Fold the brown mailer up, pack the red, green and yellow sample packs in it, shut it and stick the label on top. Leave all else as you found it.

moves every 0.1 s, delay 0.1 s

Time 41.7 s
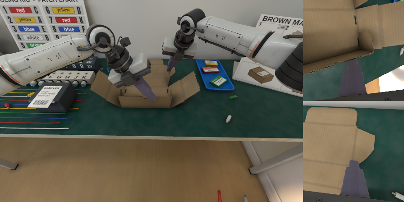C548 R519599391484591538598517499000e576539307 L500595337551586503586449498000e404547294 E497549

R500500494
R500500491
R499500488
R499500485
R500501483
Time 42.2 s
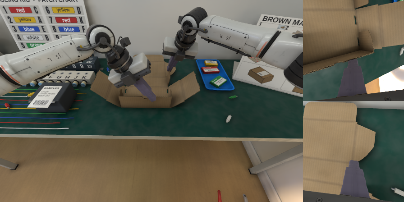C548 R519597388484590540598518499000e580537306 L500595337551586503586449498000e404547294 E497549

R499502480
R499503478
R499505476
R500508476
R500511476
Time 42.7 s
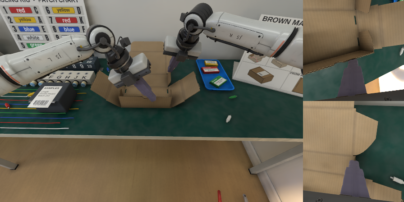C548 R519593380484590541598518499000e586535304 L500595337551586503586449498000e404547294 E497549

R499514476
R500516477
R500518479
R501518481 L500506502
R501517484
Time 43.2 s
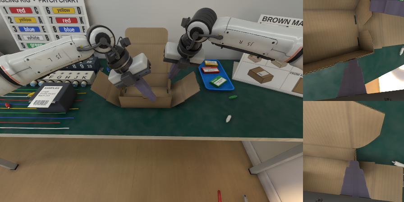C548 R518594369484590539598518499000e592535302 L500595338551586503586449498000e404547295 E497549

R501515486
R501512489494499500500
R500509491490498500500
R500508492488498500500
R500508492488498499500
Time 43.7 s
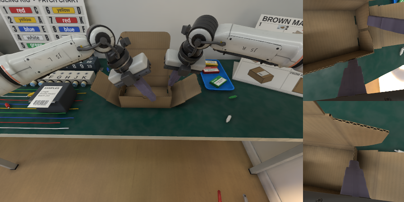C548 R518597362483593533598518499000e594536300 L500595338551586503586449498000e404547294 E497549

R500508493489498499500
R500508494489498500500
R500507495488498500500
R500507495488499500500
R500508496489499500500
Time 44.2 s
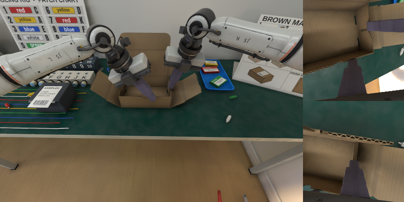C548 R518599358482598513598518499000e589537303 L500595338551586503586450498000e404547294 E497549

R500508497490498500500
R500508498
hold
R500508499498500499500
hold
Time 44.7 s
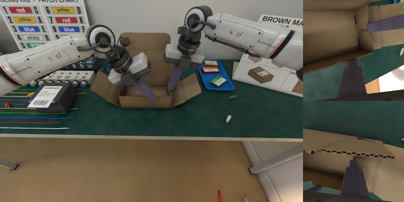C548 R518599357482598502598518499000e585537305 L500595338551586503586450498000e404547295 E497549

hold
L500499500
L497491501500500502524
L482487510500500507500
L466487520501500514500
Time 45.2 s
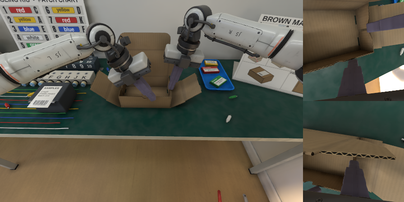C548 R518599357482598501598518499000e584537304 L499594337549587503587451498000e404546294 E497549

L459492523501500517500
L459495524501499518500
L460500524501499518500
L461504524501500518500
L465511522500500517500
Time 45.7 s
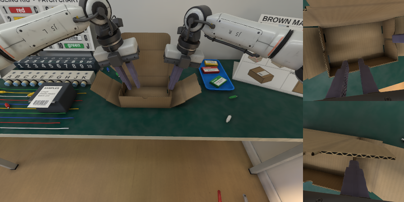C548 R518599357482598501598518499000e584537305 L479590349522597505598478499024e408535297 E497549

L470518520498500515500
L480529514495500510500
L491538506492500504496
L497534502488500502500
L500522500486500501500
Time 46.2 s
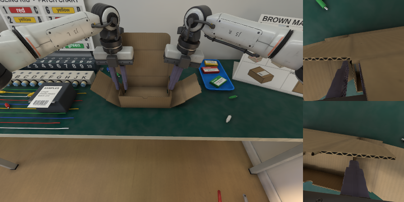C548 R518599357482598501598518499000e584537305 L465602357501600497600499498024e419537300 E497549

L502510499491500500500
hold
L499501500
L499501501500500500480
hold
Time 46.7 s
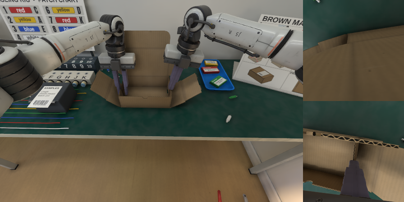C548 R518599357482598501598518499000e584537305 L465608357500599484600500498020e429540302 E497549

hold
hold
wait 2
R505490500500501499516 L500502501
R512473500501502499500 L500504500
R524466500505504499500
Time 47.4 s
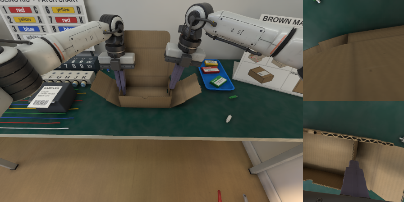C548 R520596357483599501599517498000e585536304 L465607357500599484600500498002e429540302 E497549

R535472499507505499500
R541479498506506499500e535489481
R542485498505506500500e534492479
R543493498504505501500
R543501499503504503500
